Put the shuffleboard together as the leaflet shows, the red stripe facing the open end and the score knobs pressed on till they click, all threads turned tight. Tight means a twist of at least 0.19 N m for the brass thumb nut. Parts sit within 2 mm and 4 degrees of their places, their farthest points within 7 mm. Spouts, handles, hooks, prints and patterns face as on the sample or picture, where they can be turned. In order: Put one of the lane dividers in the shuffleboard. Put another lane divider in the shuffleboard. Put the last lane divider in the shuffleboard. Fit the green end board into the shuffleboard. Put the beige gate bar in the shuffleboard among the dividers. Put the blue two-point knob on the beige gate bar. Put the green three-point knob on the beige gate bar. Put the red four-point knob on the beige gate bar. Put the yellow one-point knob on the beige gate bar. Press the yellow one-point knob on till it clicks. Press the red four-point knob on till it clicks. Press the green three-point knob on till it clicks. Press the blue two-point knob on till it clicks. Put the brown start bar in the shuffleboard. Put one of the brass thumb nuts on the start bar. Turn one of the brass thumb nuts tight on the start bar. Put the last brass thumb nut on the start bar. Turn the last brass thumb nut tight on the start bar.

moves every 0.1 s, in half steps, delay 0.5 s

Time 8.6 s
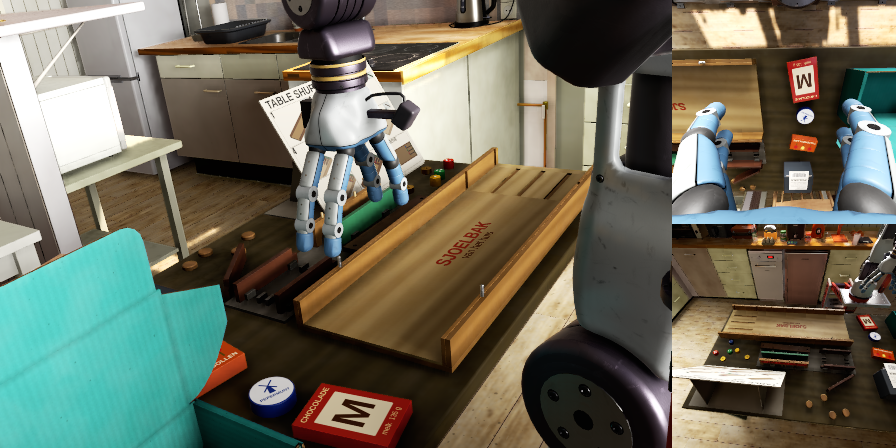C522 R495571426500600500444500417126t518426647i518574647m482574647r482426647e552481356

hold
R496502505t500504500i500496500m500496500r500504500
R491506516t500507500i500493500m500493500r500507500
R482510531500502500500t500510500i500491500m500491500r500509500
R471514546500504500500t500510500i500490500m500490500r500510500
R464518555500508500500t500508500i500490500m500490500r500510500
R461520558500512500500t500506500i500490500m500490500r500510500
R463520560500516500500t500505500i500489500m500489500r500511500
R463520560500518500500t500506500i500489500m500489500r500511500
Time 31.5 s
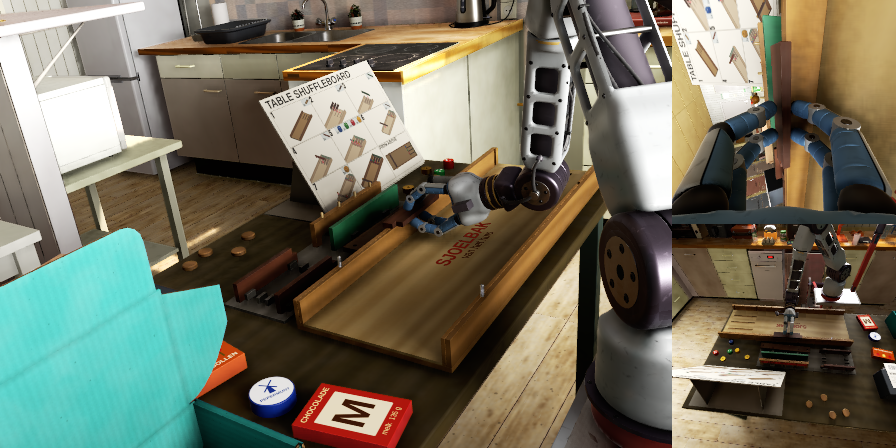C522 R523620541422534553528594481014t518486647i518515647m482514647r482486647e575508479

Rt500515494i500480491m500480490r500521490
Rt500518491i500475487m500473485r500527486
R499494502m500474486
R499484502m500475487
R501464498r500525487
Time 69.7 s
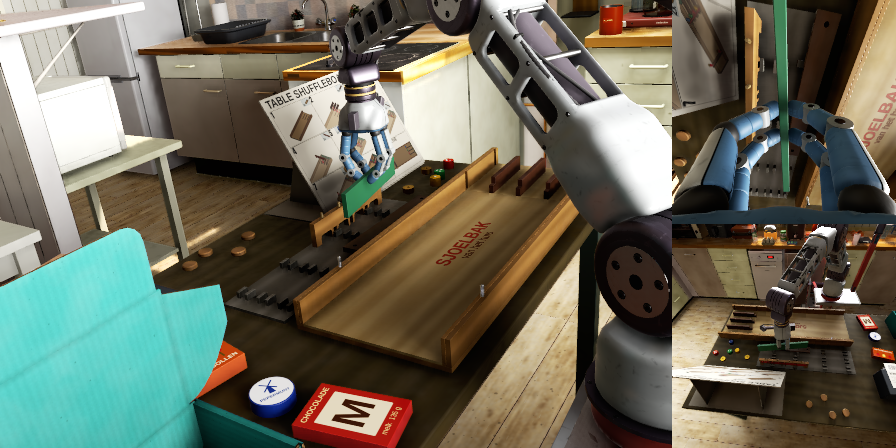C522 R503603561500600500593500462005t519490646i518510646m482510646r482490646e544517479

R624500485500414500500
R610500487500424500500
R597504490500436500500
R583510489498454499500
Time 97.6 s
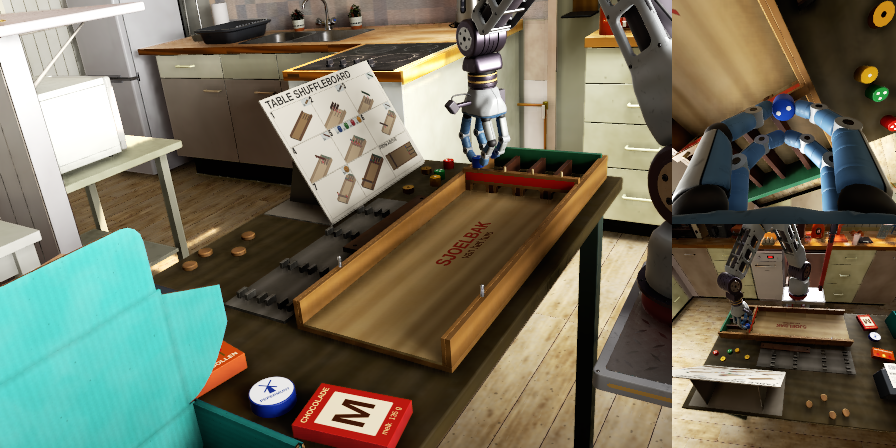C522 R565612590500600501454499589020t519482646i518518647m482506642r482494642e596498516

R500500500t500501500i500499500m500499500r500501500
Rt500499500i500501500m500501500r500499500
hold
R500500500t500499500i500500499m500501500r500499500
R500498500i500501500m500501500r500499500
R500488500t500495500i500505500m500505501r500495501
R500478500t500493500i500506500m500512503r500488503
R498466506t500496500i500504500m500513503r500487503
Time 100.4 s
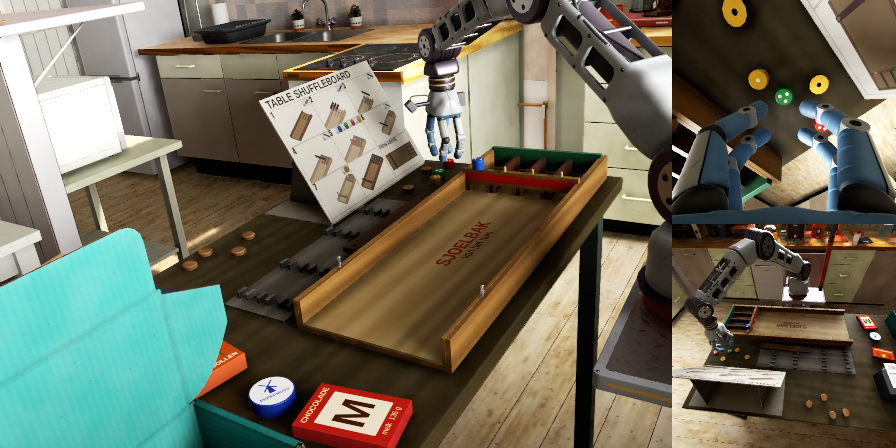C522 R548619625500600500476500597035t519475647i518525647m482525646r482475646e584526543

R500548500502500501500
R499542502
R500526500
R500514500
hold
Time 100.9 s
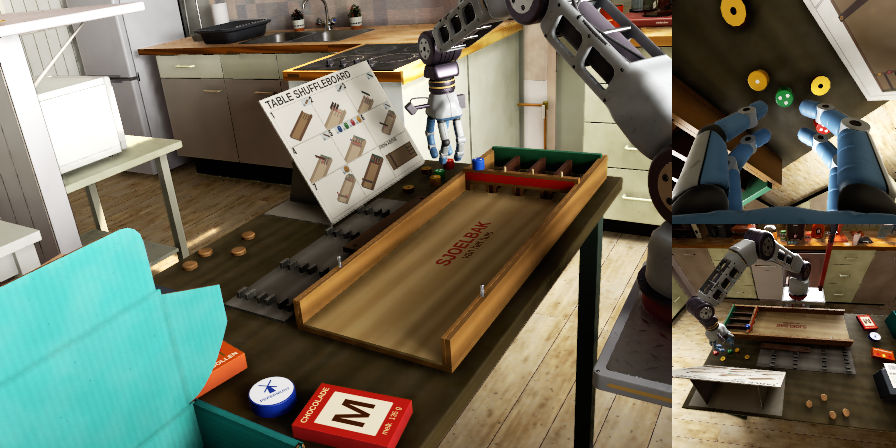C522 R548622625500600500476500597035t519475647i518525647m482525646r482475646e584527544

hold
hold
Rt500503500i500498500m500499500r500501500
Rt500506500i500495500m500495500r500505500
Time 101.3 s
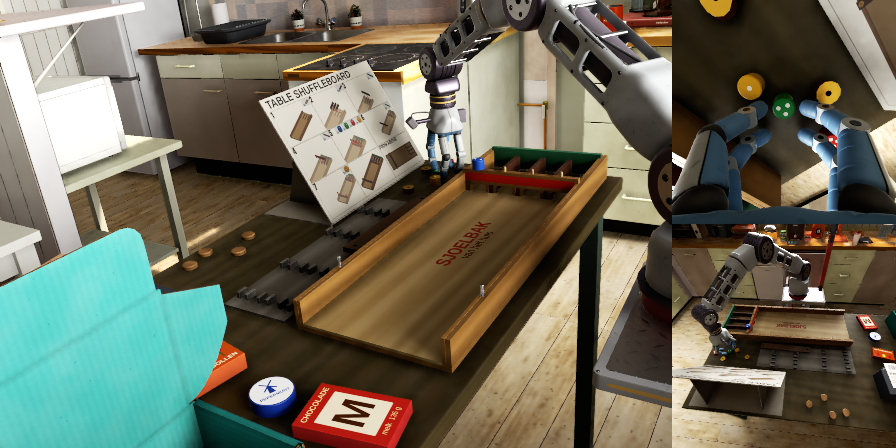C522 R548629625499600501476499597035t519475647i518525647m482525646r482475646e583529545

Rt500506500i500495500
Rt500506500i500495500m500495500r500505500
Rt500505500i500495500m500495500r500505500
Rt500502500i500499500m500498500r500502500
Rt500506498i500491497m500494498r500506498
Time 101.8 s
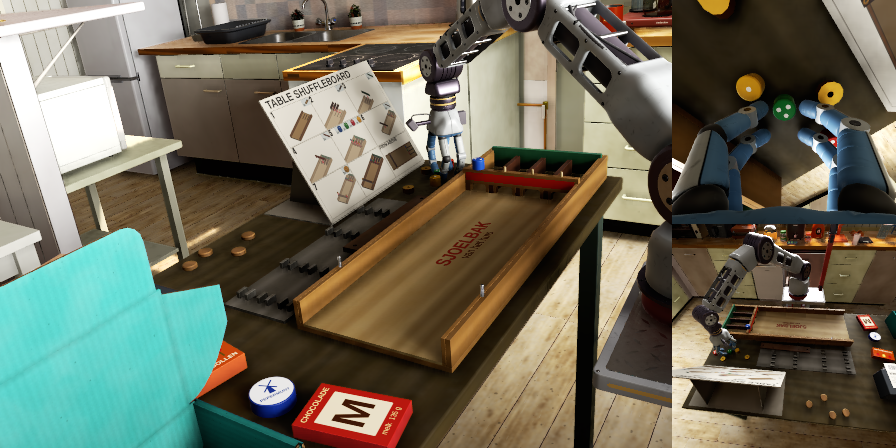C522 R548630625499600501476499597032t519476647i518524647m482524646r482476646e583529545

Rt500511495i500484494m500487495r500513495
R500498500t500514494i500479492m500483493r500517493
R500488500i500480492
R500472500t500514494i500478491
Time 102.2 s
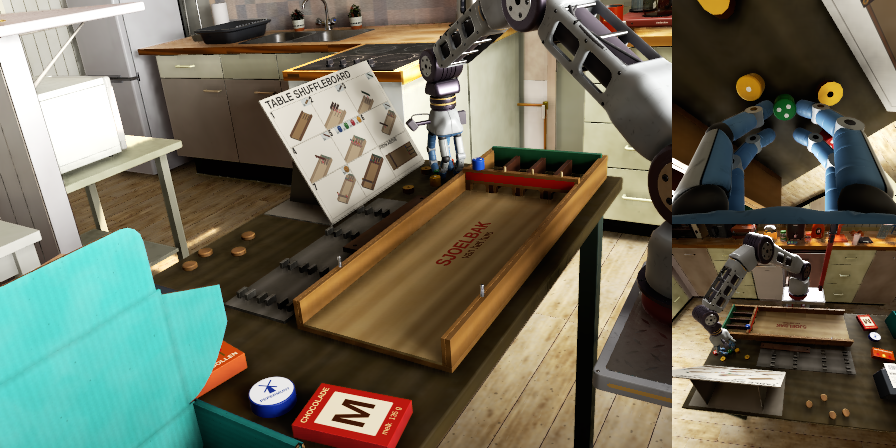C522 R548630625499600501476499597023t519482647i518521647m482518647r482482647e583529545

R502448497500506500500t500513495i500480493m500495498r500505498
R503426492500516500500i500481494m500496499r500504499
R509406484500532500500t500512496i500482494
R515400474498546499500t500511496i500483494m500497499r500503499
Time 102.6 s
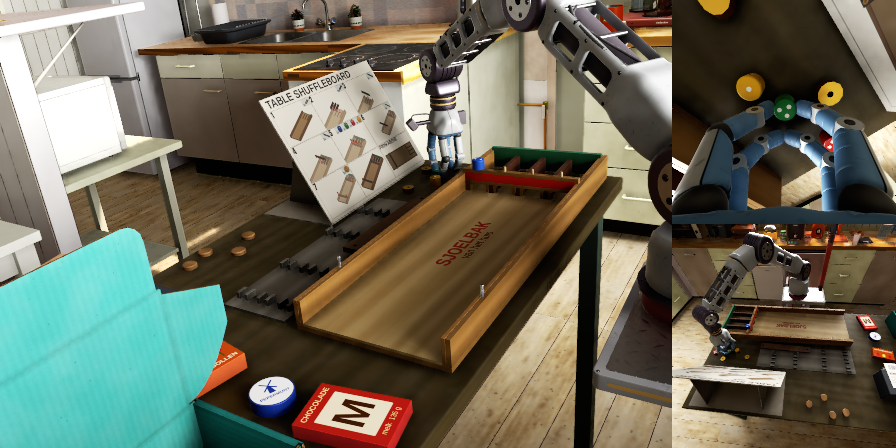C522 R548630625499600501476499597020t519484646i518519647m482506642r482494642e583529545

R524408458498554499500t500510497i500485495m500499500r500501500
R529428444500554500500t500508497i500487495m500501500r500499500
R539454427500554500500t500507497i500489496m500503501r500497501
R547478413500554500500t500506498i500491497m500504501r500496501
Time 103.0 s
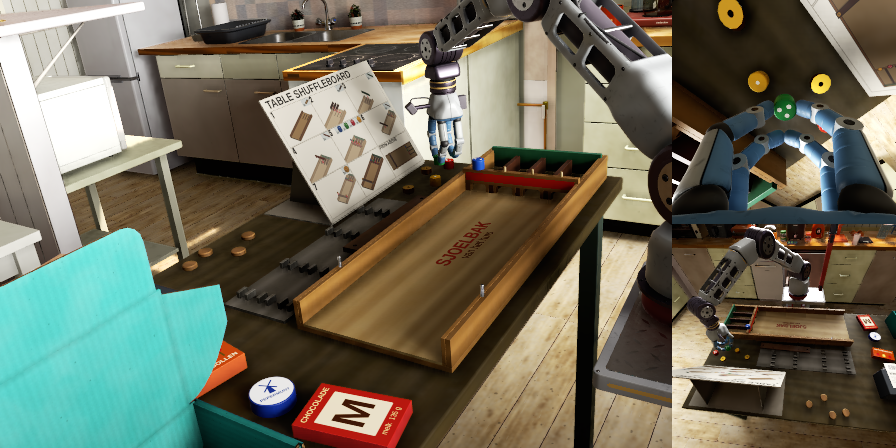C522 R549615624499600501487499599020t519484647i518519647m482506643r482494643e585523541

R557492398498562499500
R561498386498568499500t500509497i500488496m500499500r500501500
R561502386498566499500t500511496i500486495m500496499r500504499
R556506395500560500500i500485495m500495498r500505498
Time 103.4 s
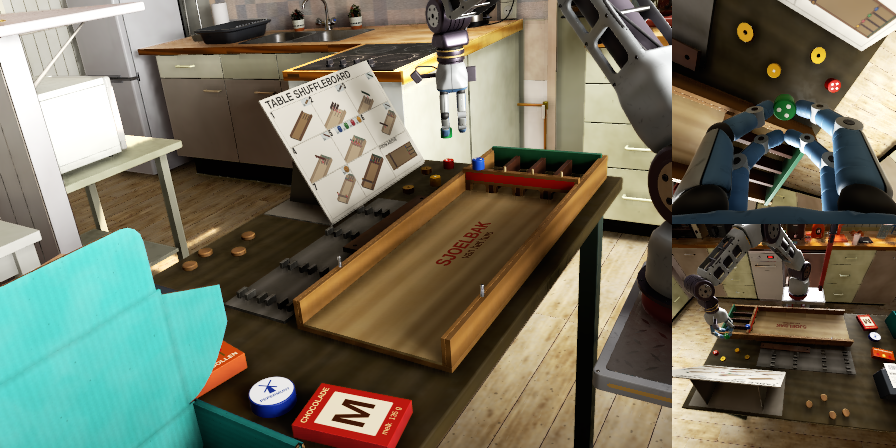C522 R554601615499600501519499598020t519483647i518519647m482507643r482492643e589513533

R549518412499544502500i500486495m500497499r500503499
R539528427497526500500t500509497i500488496m500501500r500499500
R525538454498512499500t500508498i500489497m500502501r500498501
R514538475t500507498i500490497m500503501r500497501
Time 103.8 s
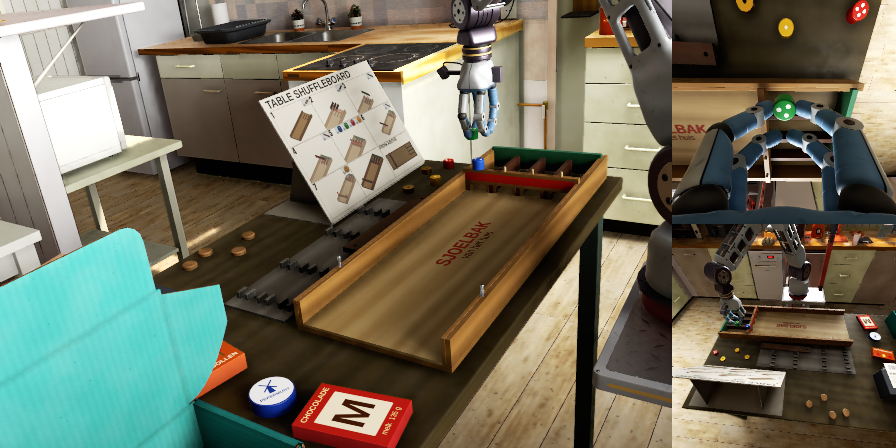C522 R565600594500600501559499581021t519483647i518519647m482509644r482491644e596498517

R503530492
R501516498t500505498i500492497m500503501r500497501
R500506500i500493498m500504501r500496501
Rr500497501
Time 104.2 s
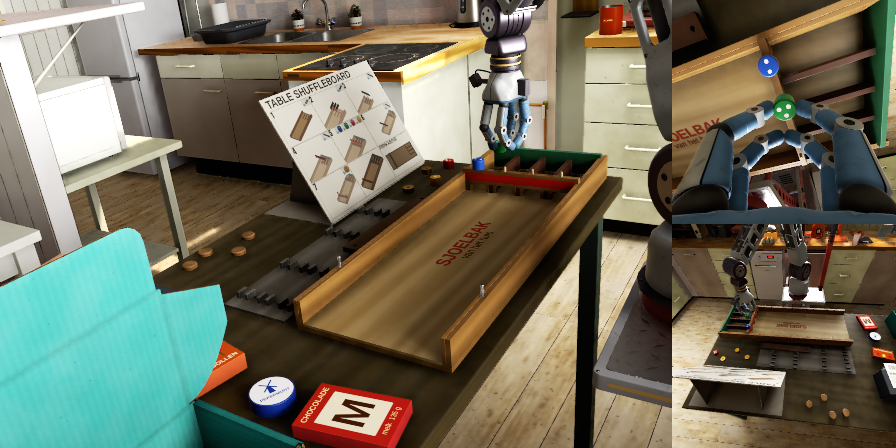C522 R574604577499600501578500562020t519483647i518519647m482508643r482492643e603490503

Rt500507497i500491497m500499500r500500501
Rt500509497i500487496m500495499r500505499
Rt500510496i500485494m500493497r500507497
Ri500485495m500495498
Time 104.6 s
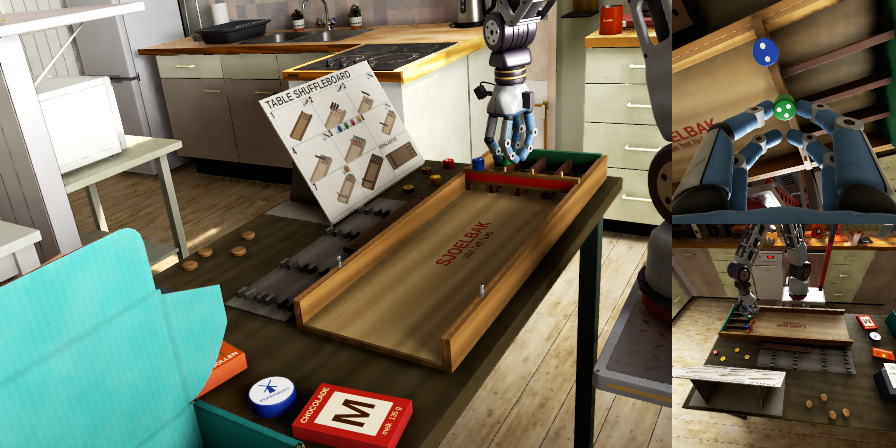C522 R575609575500600501579500561021t519483647i518520647m482511644r482489644e603490504

Rt500509497i500487496m500499500r500501500
Rt500508497i500488496m500501501r500499501
Rm500502501
Rt500506498i500490497m500502501r500498501
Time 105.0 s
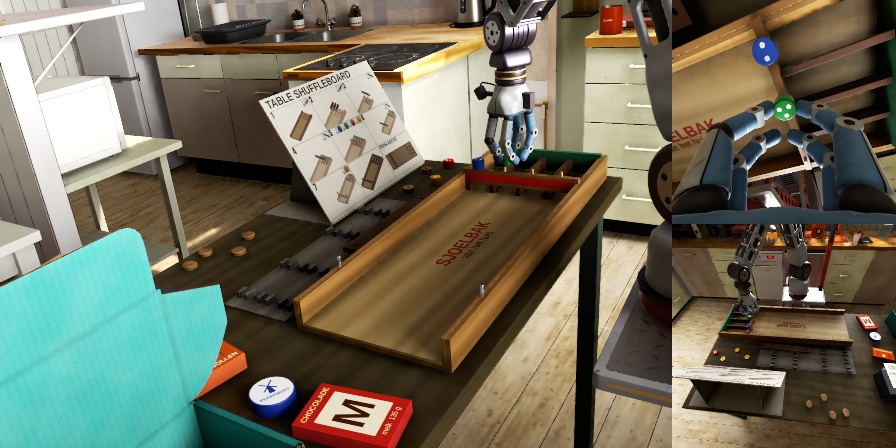C522 R575609575500600501579500561021t519483647i518520647m482509644r482490644e603490504

R497504500500502500500i500491497m500503501r500497501
R497506500500504500500m500503501r500497501
R498506499t500506498
R500506500m500501500
R500508500t500507498i500490497m500499500r500501500
R500510500i500489496m500498499r500502499
R500512500t500508497i500488496
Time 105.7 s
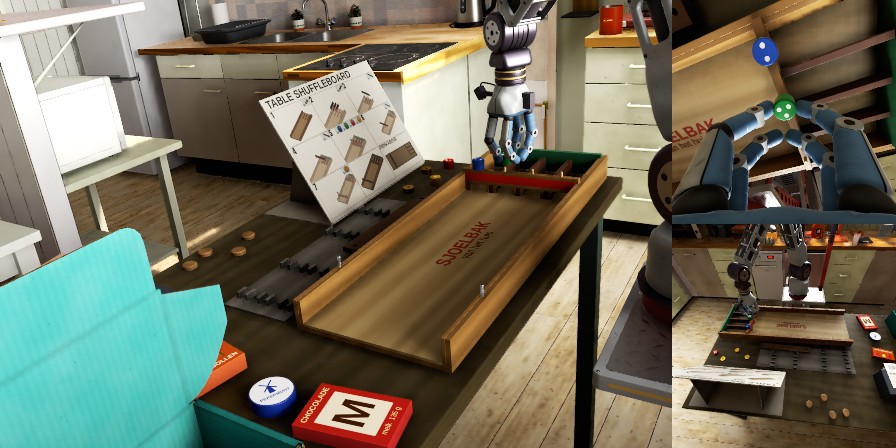C522 R575609575500600501579500561021t519483647i518520647m482509644r482491644e603490504

R500514500t500507497i500489496r500501499
R500512500i500490497m500501500r500499500
R500508500r500499500
Rt500509497i500487496m500497499r500502499
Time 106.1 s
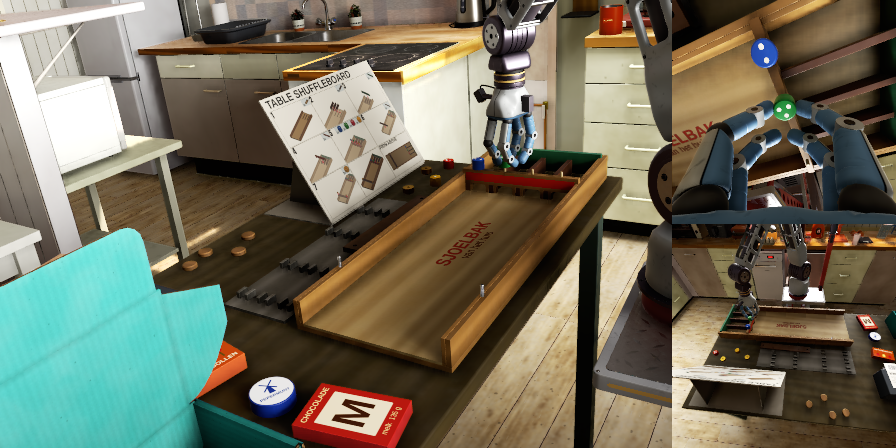C522 R575610575500600501580500560021t519483647i518520647m482511645r482489645e602490505

R500504500t500512496i500483494m500494498r500506498
Rt500513495i500482493m500492497r500507497
Ri500482494m500495498
Rt500509497i500487496m500498499r500502499
